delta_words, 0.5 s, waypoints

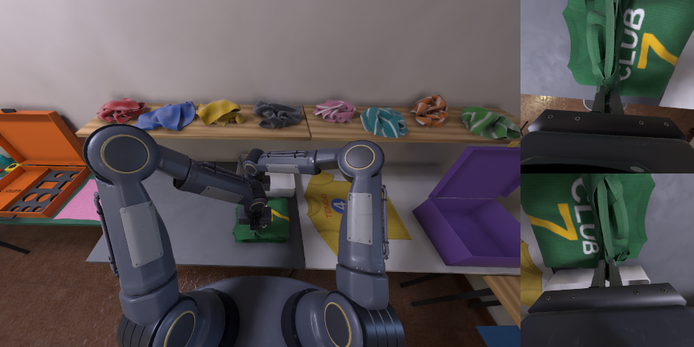R -16 638 440, 0 100 5, -100 0 1, 6. L -18 638 295, 0 100 3, 100 0 -1, 7. Base. Head 0 48. Camera 772, 0 74 67, 100 0 0

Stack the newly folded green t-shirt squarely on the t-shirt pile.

R left 18 down 34 tipnear 2 close 2 L left 16 down 34 away 2 tipnear 2 close 2 B500500500 E501500
